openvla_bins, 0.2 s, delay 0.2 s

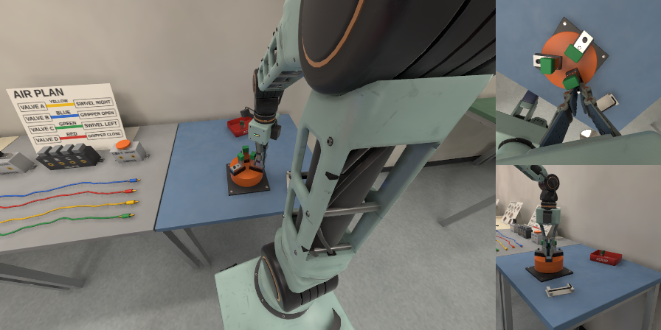R 49 -15 619, 0 67 74, 49 -64 59, 8. Base. Camera 1390, 0 -68 -74

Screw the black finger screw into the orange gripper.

128 128 128 128 130 130 41 128 128 128
